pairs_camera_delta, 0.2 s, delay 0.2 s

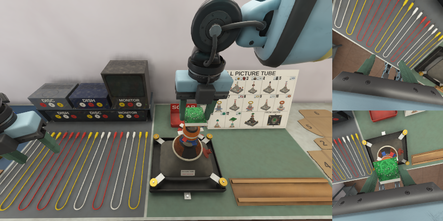R 77 13 349, 0 72 69, 100 -1 1, 57. L -341 115 345, 0 71 70, 92 -27 27, 67. Base. Head 0 44. Camera 555, 0 -72 -70

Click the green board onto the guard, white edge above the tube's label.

R: position x=+0 y=-3 z=-1 rotation rx=-0.2 ry=+0.1 rz=-0.1 grip=-12 | L: position x=+0 y=-1 z=+1 | base forward=+0 left=+0 turn_left=+0.0
